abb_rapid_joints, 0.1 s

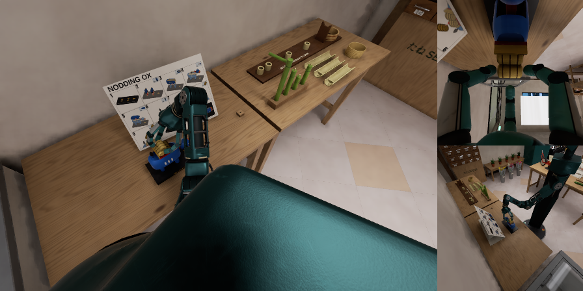R joints 60 33 93 37 -103 -156, 417 -292 173, 30 64 -71, -64 69 34, 48, tips 0 -37 152, 31 18 153, -20 12 149. Torso joints 667. Base. Head -64 58. Camera 60 -62 747, 23 -47 -85, -90 -44 0
MoveAbsJ [60.3,33.3,92.8,36.7,-102.9,-155.7], vmax, fine, tool0;
g_MoveTo 47.7;
Set_thumb [0.0,-37.0,152.3];
Set_index [31.4,18.1,152.6];
Set_middle [-20.1,11.6,149.5];
Set_torso [666.9];
Set_base [0.0,0.0,0.0];
Set_head [-63.8,58.1];

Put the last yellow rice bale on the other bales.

MoveAbsJ [60.3,33.7,93.2,36.8,-103.7,-155.2], vmax, fine, tool0;
g_MoveTo 54.5;
Set_thumb [0.0,-36.1,152.3];
Set_index [32.2,18.2,152.6];
Set_middle [-30.0,17.3,151.5];
